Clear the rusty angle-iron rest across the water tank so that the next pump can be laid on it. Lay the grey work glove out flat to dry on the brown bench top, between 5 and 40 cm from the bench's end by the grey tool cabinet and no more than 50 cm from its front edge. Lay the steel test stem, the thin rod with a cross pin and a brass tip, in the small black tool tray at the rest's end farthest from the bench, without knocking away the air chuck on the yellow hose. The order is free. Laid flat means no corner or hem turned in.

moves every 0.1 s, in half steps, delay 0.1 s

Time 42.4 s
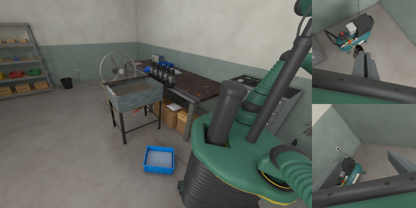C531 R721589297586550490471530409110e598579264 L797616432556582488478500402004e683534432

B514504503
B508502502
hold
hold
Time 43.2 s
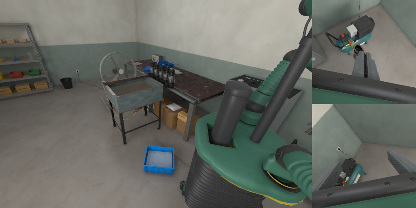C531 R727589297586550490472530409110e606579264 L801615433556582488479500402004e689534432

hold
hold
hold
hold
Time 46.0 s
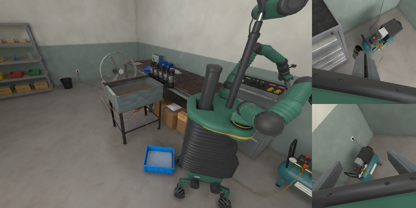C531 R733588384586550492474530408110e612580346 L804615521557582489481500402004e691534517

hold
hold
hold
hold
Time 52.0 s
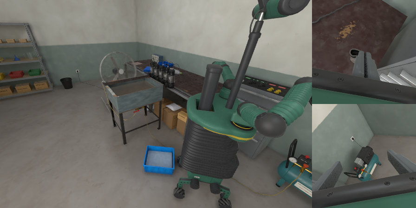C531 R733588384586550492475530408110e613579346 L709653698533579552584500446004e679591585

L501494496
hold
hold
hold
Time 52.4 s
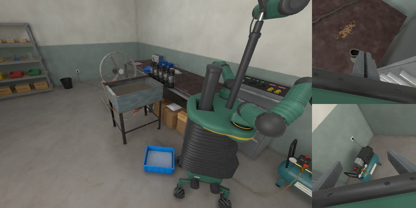C531 R733588383586550492475530408110e613579346 L709653697533579552584500446004e680590584

hold
hold
hold
hold
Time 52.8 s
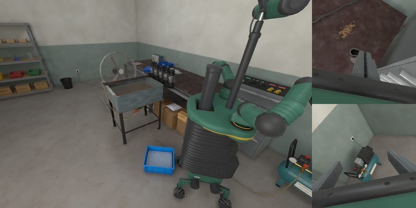C531 R733588384586550492475530408110e613579346 L709653697533579552584500446004e680590584

hold
hold
hold
hold
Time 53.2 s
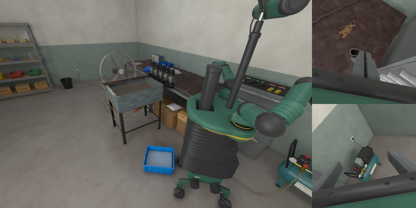C531 R733588384586550492475530408110e613579346 L709653697533579552584500446004e680590584

hold
hold
hold
hold
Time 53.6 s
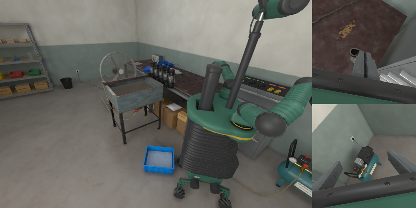C531 R733588384586550492475530408110e613579346 L709653697533579552584500446004e680590584

hold
hold
hold
hold
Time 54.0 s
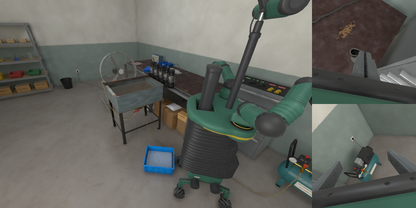C531 R733588384586550492475530408110e613579346 L709653697533579552584500446004e680590584

hold
hold
hold
hold
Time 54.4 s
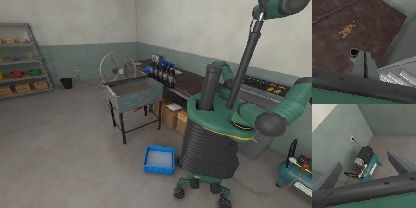C531 R733588384586550492475530408110e613579346 L709653697533579552584500446004e680590584

hold
hold
hold
hold
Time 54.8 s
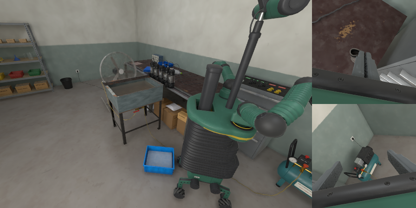C531 R733588384586550492475530408110e613579346 L709653697533579552584500446004e680590584

hold
hold
hold
hold
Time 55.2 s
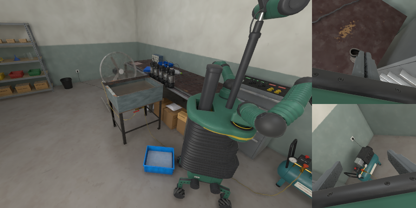C531 R733588384586550492475530408110e613579346 L709653697533579552584500446004e680590584

hold
hold
hold
hold
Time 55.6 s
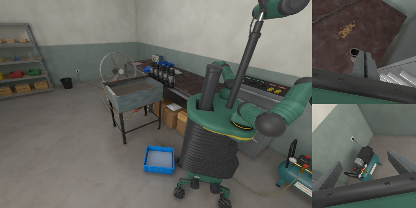C531 R733588384586550492475530408110e613579346 L709653697533579552584500446004e680590584

hold
hold
hold
hold
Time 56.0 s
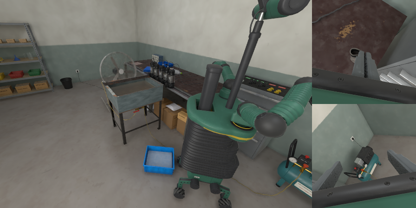C531 R733588384586550492475530408110e613579346 L709653697533579552584500446004e680590584

hold
hold
hold
L491502498500498500500
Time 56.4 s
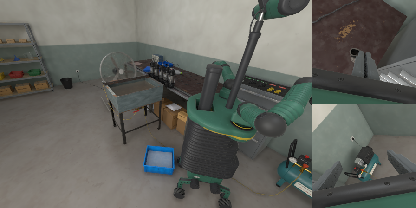C531 R733588384586550492475530408110e613579346 L709653697533579552584500446004e680590584

L484508499
L473518499500496500500
L463528499500496500500
L453536499500494500500
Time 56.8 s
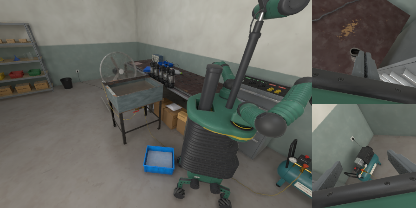C531 R733588383586550492475530408110e613579346 L705656697532579552585500448004e679590585

L445540499500494500500
L440540498502494500500
L436538498502494500500
L436536498500492500500
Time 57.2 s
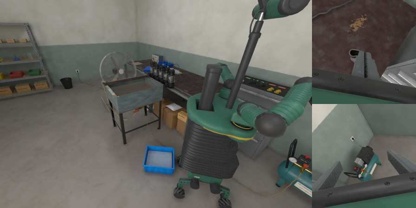C531 R733588384586550492475530408110e613579346 L694665698530578554587500451004e675590585

L436538498500492500500
L438538498500494500500
L440540496502494500500
L440540496502494500500
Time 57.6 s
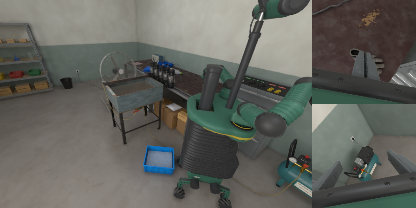C531 R733588384586550492475530408110e613579346 L681674698528579555589500455004e669593587

L442544493500494500500
L444544495500494500500
L445546493500494500500
L445546493502494500500
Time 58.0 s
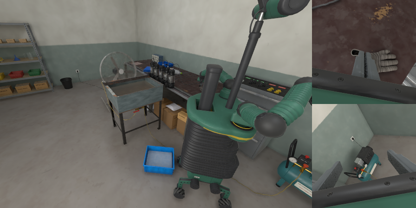C531 R732588383586550492475530408110e613579346 L668684697526578557591500459004e662598588

L445546493502494500500
L445546491500494500500
L447546488500494500500
L447546488502492500500
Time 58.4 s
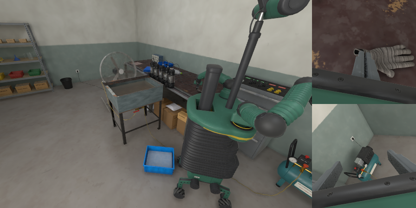C531 R732588384586550492475530408110e613579346 L657695696524578557593500462004e656606588

L447544488502492500500
L442542487
L442538487500494500500
L447532488502492500500
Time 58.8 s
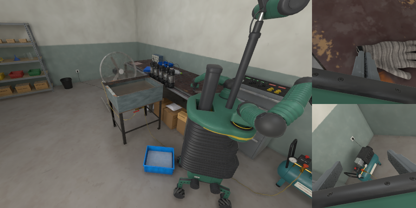C531 R732588384586550492475530408110e613579346 L645705693521578559594500466004e650614586

L453522489
L465512491500496502500
L478506490500496502500
L487502495
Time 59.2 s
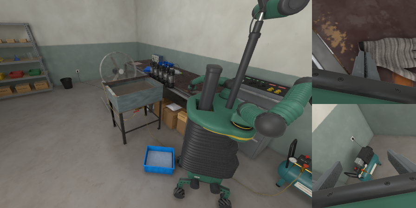C531 R732588383586550492475530408110e613579346 L637709692519578560595500470004e645620584

hold
L500502498498500500500
hold
hold
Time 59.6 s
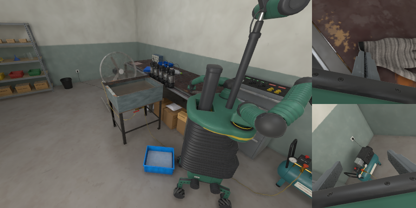C531 R732588383586550492475530408110e613579346 L636709691519577560596500471004e644620584

hold
hold
L502502498500500500522
hold
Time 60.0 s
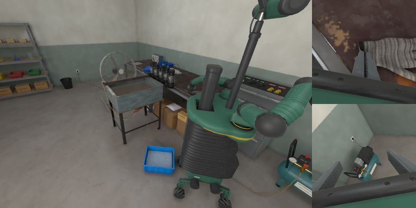C531 R732588383586550492475530408110e613579346 L636709691519577560596500470004e644620584

hold
hold
hold
hold
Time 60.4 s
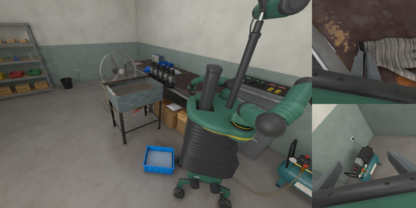C531 R732588383586550492475530408110e613579346 L635709691519577561596500470014e644620584

hold
hold
L504498497
L504492497
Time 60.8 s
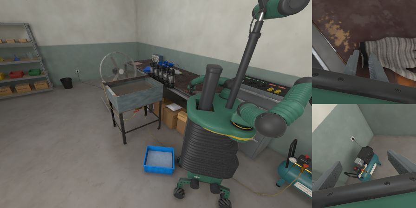C531 R732588383586550492475530408110e613579346 L635709691519577561596500471025e644620584

L501482496
L501470494
L504456489500500500505
L508448480
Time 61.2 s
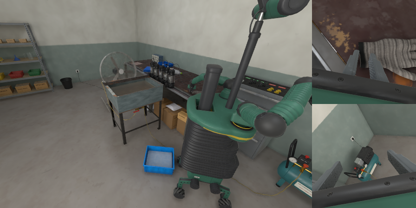C531 R732588384586550492475530408110e613579346 L635706690519577561596500471026e644614585

L514444469498502500503
L522440459
L529440451498502500503
L532440447
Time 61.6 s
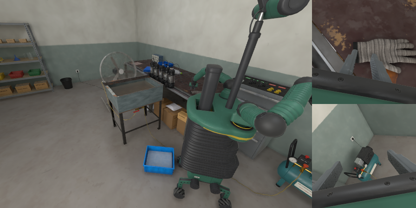C531 R732588384586550492474530408110e613579346 L639694684519578560595500470036e643595585

L534440444498502500504
L534440444
L532444447496502499500e513426471
L527450452e528436476
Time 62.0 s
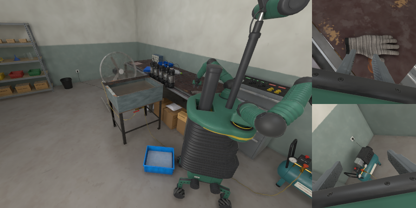C531 R732588383586550492474530408110e613579346 L646683673519578560595501469040e641576578

L521460463e533452481
L513474475e526468487
L509484486e517482495
Le508492498
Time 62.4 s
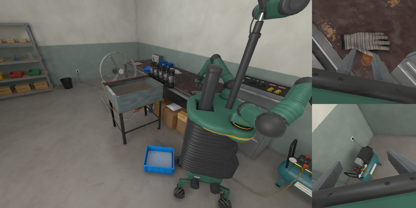C531 R732588383586550492474530408110e613579346 L650675666519579559595500469040e646565574

hold
L500498498
hold
hold
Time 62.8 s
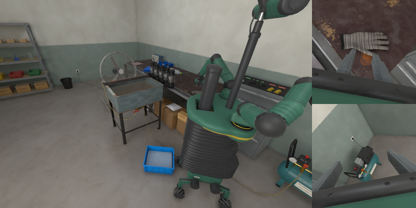C531 R732588383586550492475530408110e613579346 L650675666519579558595500469040e647564574

hold
hold
hold
hold
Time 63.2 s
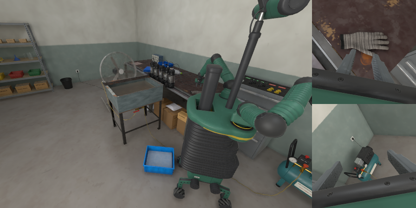C531 R732588383586550492475530408110e613579346 L650675666519579558595500469040e647564574

hold
hold
hold
hold
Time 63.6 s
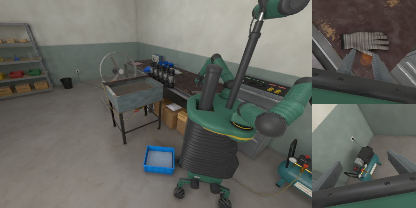C531 R732588383586550492475530408110e613579346 L650675666519579558595500469040e647564574

hold
hold
hold
hold
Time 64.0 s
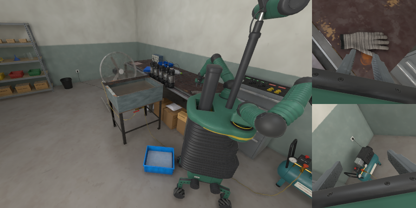C531 R732588383586550492475530408110e613579346 L650675666519579558595500469040e647564574

done
